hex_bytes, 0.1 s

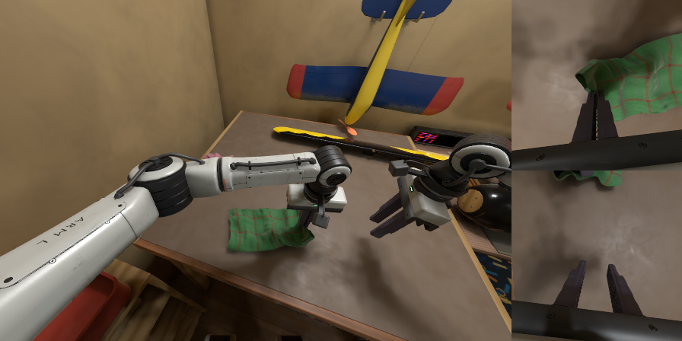R 331 436 223, -14 99 3, 41 3 91, 37. L 145 481 255, 2 100 7, -100 1 9, 3. Base. Head 0 45. Camera 1312, 0 71 71, 100 0 0

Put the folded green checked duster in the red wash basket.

800800800800800800B597F684D75287B7FB805F3A800800800800800
